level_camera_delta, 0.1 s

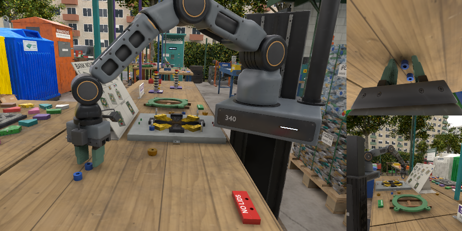R -212 277 555, -1 100 0, 96 1 -27, 36. Base. Camera 302, 1 26 97, 100 -3 0

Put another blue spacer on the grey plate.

R500508500500500500501 B500500500
